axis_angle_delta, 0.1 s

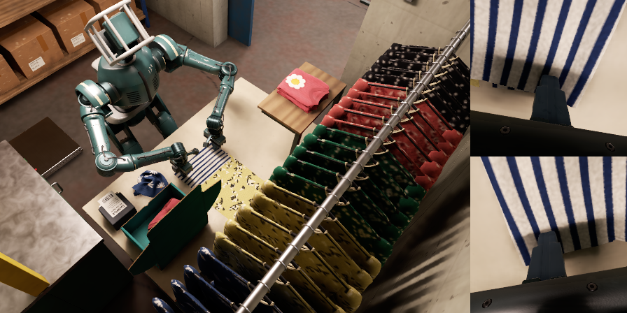R 457 -102 14, 1 0 -100, 100 0 1, 0. L 463 119 14, 0 0 -100, -100 -1 0, 0. Base. Camera 1176 -589 1501, -34 42 -84, 75 66 3

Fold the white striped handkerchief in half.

right position: 0.1 0.0 0.1; rotation: 0.22 -0.96 0.14 0.1; gripper: 0.0
left position: 0.0 0.0 0.1; rotation: 0.29 0.92 -0.27 0.1; gripper: 0.0
base: 0.0 0.0 0.0
